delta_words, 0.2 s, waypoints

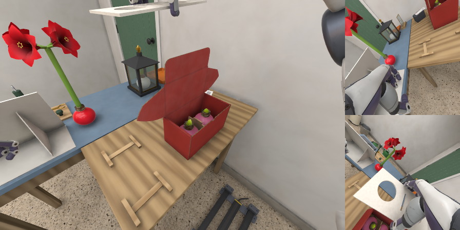R -35 5 350, 9 99 14, -73 -3 69, 96, tips 15 -6 124, 23 113 121, 4 111 125, -13 113 120, -28 96 107. L -458 338 181, 0 100 1, -28 1 -96, 25, tips 16 -19 107, 17 -75 107, 6 -43 74, -10 -40 66, -21 -39 59. Base. Head -4 40. Camera 1296, 0 64 77, 100 0 0

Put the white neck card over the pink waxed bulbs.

R right 48 down 25 away 4 tipaway 1 ccw 2 close 8t500504501i500497501m500501500l501500500 L right 1 away 1 tipaway 0t500500500m500500500r500500500l501501500 B500500500 E500499
